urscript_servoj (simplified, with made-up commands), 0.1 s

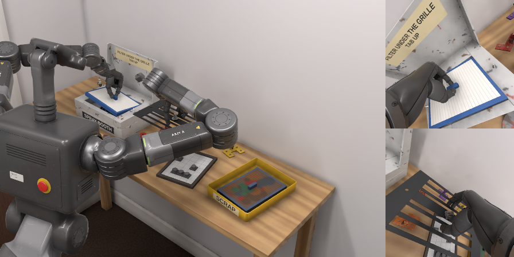R joints 113 54 -86 124 -112 95 -95, 477 -215 160, 0 0 -100, 95 -30 0, 53, tips 16 12 124, 24 80 125, 6 80 125, -10 43 56, -22 41 51. L joints 119 35 -107 91 84 -60 43, 600 126 118, -8 4 -100, -95 29 9, 2, tips 15 -34 124, 16 -56 125, 6 -46 63, -10 -43 56, -22 -42 51. Torso joints 186. Base. Camera -887 -890 1087, 77 34 -54, 41 -91 1
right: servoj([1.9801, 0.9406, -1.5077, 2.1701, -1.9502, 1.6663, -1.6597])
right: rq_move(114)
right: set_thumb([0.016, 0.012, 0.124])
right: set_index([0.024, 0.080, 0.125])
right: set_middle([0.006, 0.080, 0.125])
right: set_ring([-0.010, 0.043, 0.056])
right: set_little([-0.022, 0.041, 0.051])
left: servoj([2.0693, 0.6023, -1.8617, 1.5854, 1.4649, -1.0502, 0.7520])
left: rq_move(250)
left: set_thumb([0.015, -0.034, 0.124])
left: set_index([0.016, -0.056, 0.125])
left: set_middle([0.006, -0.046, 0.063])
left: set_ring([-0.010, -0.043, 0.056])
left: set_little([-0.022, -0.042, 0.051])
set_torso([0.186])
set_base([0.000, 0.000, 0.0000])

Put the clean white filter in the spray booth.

right: servoj([1.9846, 0.9402, -1.5046, 2.1682, -1.9458, 1.6690, -1.6623])
right: rq_move(154)
right: set_thumb([0.016, 0.034, 0.121])
right: set_index([0.023, 0.069, 0.124])
right: set_middle([0.006, 0.068, 0.123])
right: set_ring([-0.011, 0.042, 0.056])
right: set_little([-0.021, 0.041, 0.051])
left: servoj([2.0860, 0.6365, -1.9016, 1.6588, 1.3754, -0.9747, 0.8342])
left: rq_move(255)
left: set_thumb([0.017, -0.045, 0.120])
left: set_index([0.018, -0.046, 0.121])
left: set_middle([0.006, -0.045, 0.063])
left: set_ring([-0.010, -0.044, 0.056])
set_torso([0.185])
set_base([0.000, 0.000, -0.0002])
